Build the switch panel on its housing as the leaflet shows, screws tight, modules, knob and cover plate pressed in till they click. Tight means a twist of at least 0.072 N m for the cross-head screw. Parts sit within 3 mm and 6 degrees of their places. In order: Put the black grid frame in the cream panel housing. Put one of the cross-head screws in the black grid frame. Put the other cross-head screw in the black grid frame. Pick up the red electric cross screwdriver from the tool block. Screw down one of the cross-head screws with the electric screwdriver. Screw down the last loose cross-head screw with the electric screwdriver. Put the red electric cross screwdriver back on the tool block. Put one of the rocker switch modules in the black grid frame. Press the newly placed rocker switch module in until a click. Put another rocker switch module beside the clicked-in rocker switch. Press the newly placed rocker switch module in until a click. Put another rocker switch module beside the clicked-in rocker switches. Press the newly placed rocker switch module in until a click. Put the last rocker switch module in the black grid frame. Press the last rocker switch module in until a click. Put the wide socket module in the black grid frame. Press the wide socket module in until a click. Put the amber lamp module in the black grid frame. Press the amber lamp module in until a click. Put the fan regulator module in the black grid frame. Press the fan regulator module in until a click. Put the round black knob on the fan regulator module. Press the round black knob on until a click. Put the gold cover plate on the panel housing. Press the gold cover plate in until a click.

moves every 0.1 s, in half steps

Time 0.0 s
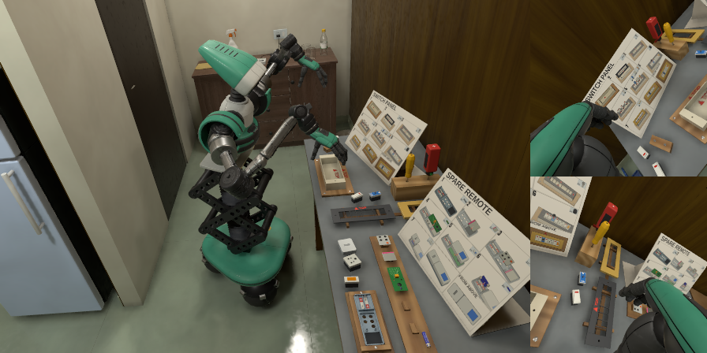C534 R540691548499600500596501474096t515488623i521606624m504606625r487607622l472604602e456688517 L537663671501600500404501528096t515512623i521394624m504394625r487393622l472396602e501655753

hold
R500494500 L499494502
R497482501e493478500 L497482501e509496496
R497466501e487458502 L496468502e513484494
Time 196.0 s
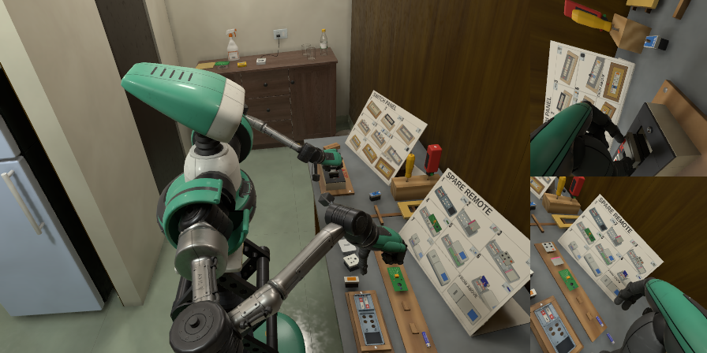C534 R550672399500600500590500543066t516506625i523587626m506587626r490540566l479539560e465635334 L551729587508582557401512497011t514472624i516436626m507457569r490460561l479461555e453652589

L497530505t502485495i502517494m500500497r500500497l500500498
L497532508t502489497i501513496m500500497l500500498
L496530510t503492498i502511497m500500497r500499497l500499498
Lt502494499i501508498m500500497l500499498
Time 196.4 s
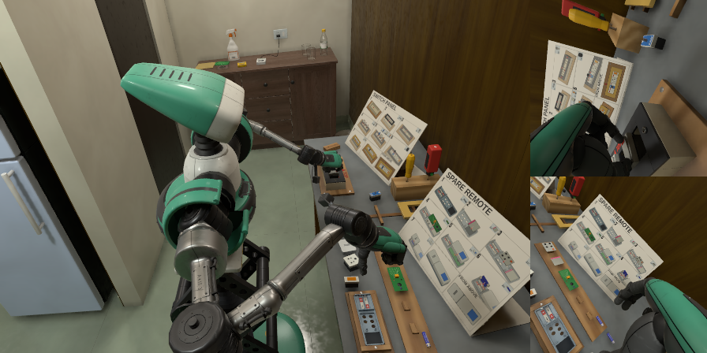C534 R549672399500600500590500543066t516506625i523587626m506587626r490540566l479539560e465635334 L551731587509582557401513497012t513473624i515436625m507456566r490459558l479460553e452656588

Lt503490498i502511497m500499498
Lt503488497i502513496m500499498r500499499l500499499
Lt503486497i503515496
L496520507t503485496i503515495r500499499l500499499e492520495
Lt503484496i503516495r500499499e485532491
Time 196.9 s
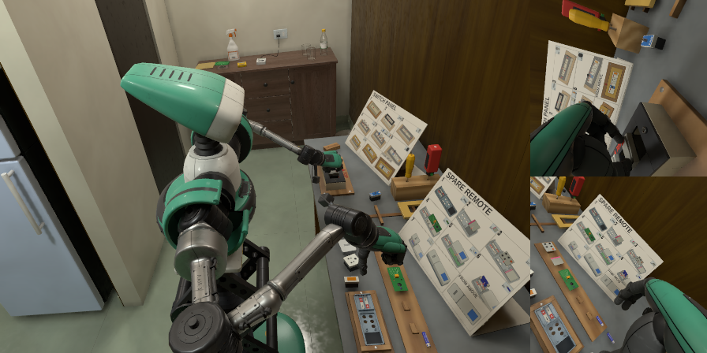C534 R549672399500600500590500543066t516506625i523587626m506587626r490540566l479539560e465635334 L551731587509582557401513497013t514474624i515437625m507455563r490458557l478459551e451657588

Lt502485496i502515495e480538487
L497512505t502490498i501509497m500500501r500500501l500500501
L496500502t502503500i500495500m500502504r500500504l500501503
L497486501t502514500i500483500m500501506r500502508l500501505e499482506
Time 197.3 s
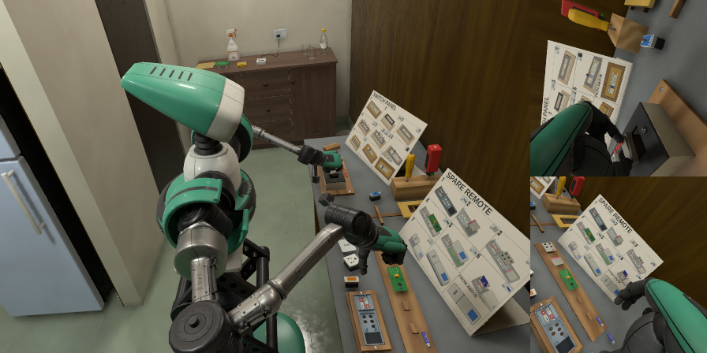C534 R550672400500600500590500543066t516506625i523587626m506587626r490540566l479539560e465635334 L551731587508582557401512497012t514473624i515435625m507456565r490458558l478459552e449660587

L497472501t501518500i500481500m499500509l501502507e497474508
L500460500t500513500i500485500r500500504e499468509
L500454496i500495500m500500504r500500502l501501503e499474506
L500466474497500501500r500500502e504480505
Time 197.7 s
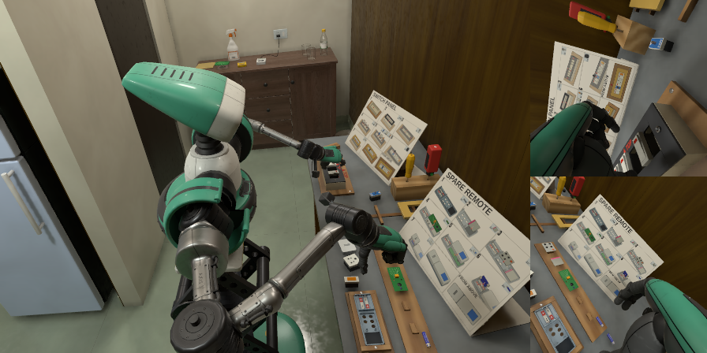C534 R550672400500600500590500543066t516506625i523587626m506587626r490540566l479539560e465635334 L551724588508582556401512497038t515490624i515416625m506456574r490459565l479461559e449655588

L498486447493496500500e517490503
L497496421488494500500e523512498
L497498402486492500500e517552487
L496498385483492501500e512588472
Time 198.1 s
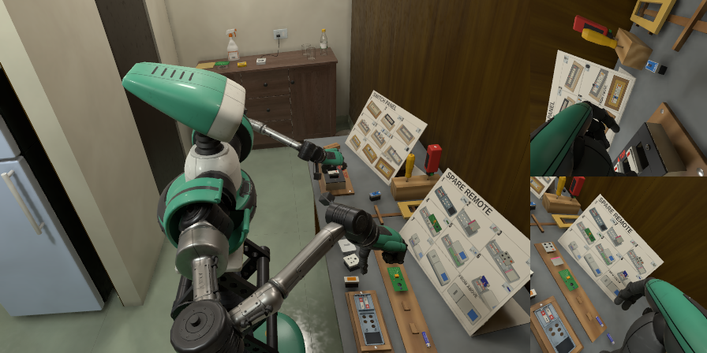C534 R550672400500600500590500543066t516506625i523587626m506587626r490540566l479539560e465635334 L550722572506586550401511493039t515490624i515417625m507457574r490460566l479461559e452658587

L496500377481492500500e515604460
L497498376482492498500e525600452
L498500379482490498500e532594445
L499500380481490500500e535588439
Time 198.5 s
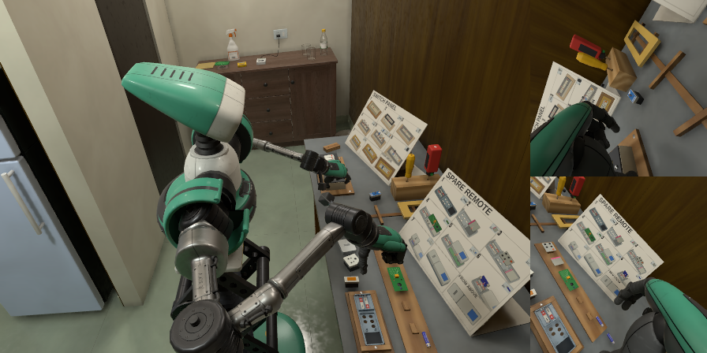C534 R550672400500600500590500543066t516506625i523587626m506587626r490540566l479539560e465635334 L550722547504592539402511485039t515490624i515417625m507457574r490460566l479461559e456678578

L498500379481492500500e539578433
L497500380482492498500
L497500380482492498500
L497500380481492500500
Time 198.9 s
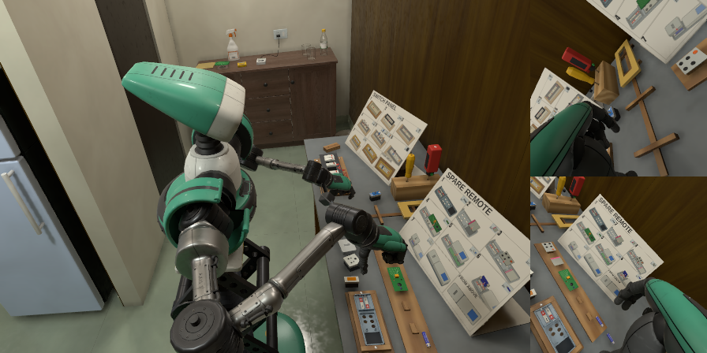C534 R550672400500600500590500543066t516506625i523587626m506587626r490540566l479539560e465635334 L549722521503596527403509478039t515490624i515417625m507457574r490460566l479461559e465693563

L498500379481492500500
L498500379482492498500e541542415
L497500380482492498500e538534415
L497500380481492500500e533528412
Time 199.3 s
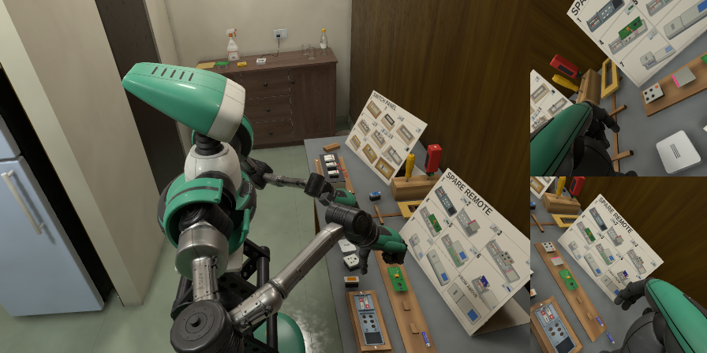C534 R550672400500600500590500543066t516506625i523587626m506587626r490540566l479539560e465635334 L549722496502599515404506472039t515490624i515417625m507457574r490460566l479461559e473703546

L497500380481492500500e526522408
L497514387484492499500e517516416
L496532401486492500500e505512430
L497546432488496500500
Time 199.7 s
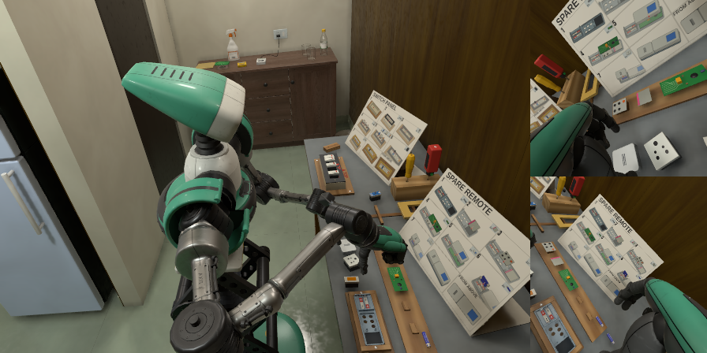C534 R550672400500600500590500543066t516506625i523587626m506587626r490540566l479539560e465635334 L548725472501600503406502465039t515490624i515417625m507457574r490460566l479461559e477706528

L497554467494498499500
L498542492
hold
hold
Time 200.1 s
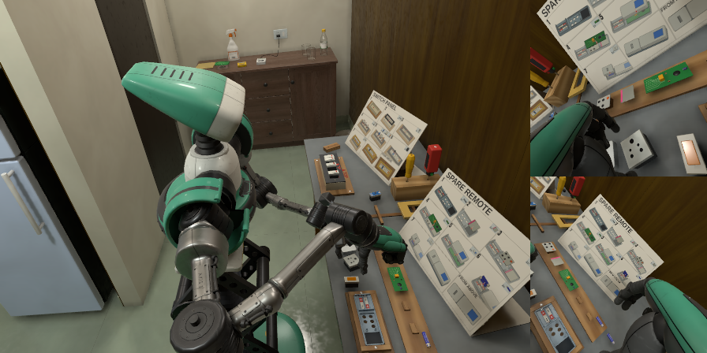C534 R550672400500600500590500543066t516506625i523587626m506587626r490540566l479539560e465635334 L548733468501600501407502464039t515490624i515417625m507457574r490460566l479461559e475707526

hold
L508516495
L512532491500498500500
L510540492
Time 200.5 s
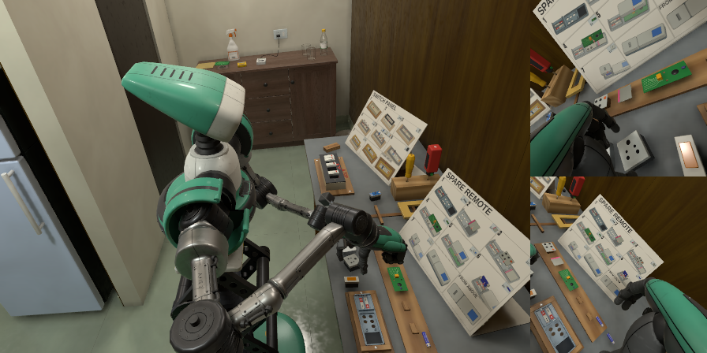C534 R550672400500600500590500543066t516506625i523587626m506587626r490540566l479539560e465635334 L549736467501600501407501464039t515490624i515417625m507457574r490460566l479461559e475707525

L505536496
L501524498
hold
hold
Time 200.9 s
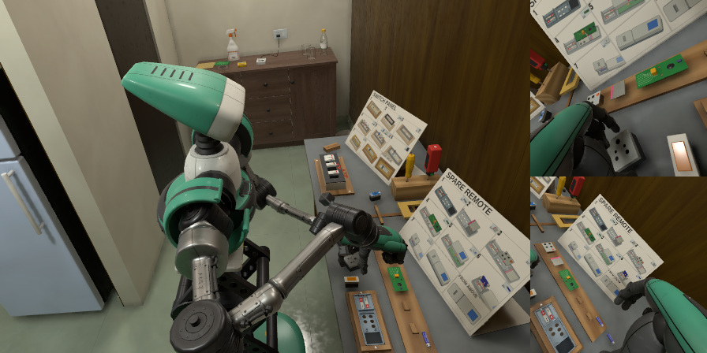C534 R550672400500600500590500543066t516506625i523587626m506587626r490540566l479539560e465635334 L550741466501600501407501464039t515490624i515417625m507457574r490460566l479461559e474708525

Lt500496500i500503500
Lt500494500i500505500
Li500505500
Lt500496500i500505500
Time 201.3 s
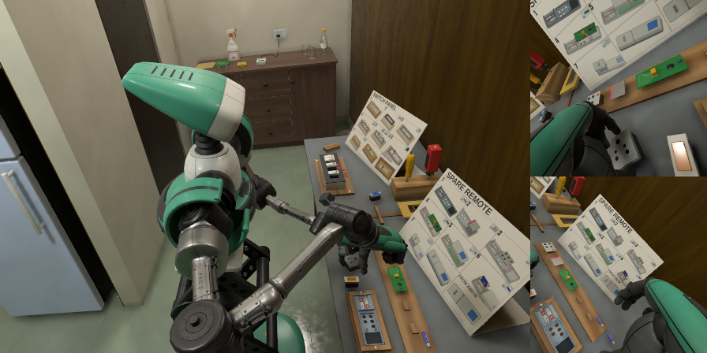C534 R550672400500600500590500543066t516506625i523587626m506587626r490540566l479539560e465635334 L550741466501600501407502464031t515485624i515422626m507457574r490460566l479461559e474708525

Lt500496500i500505500
Li500505500
Lt500497500i500506500
Lt500496500i500506499
Lt501485498i502515497m500500498r500500497l500500498
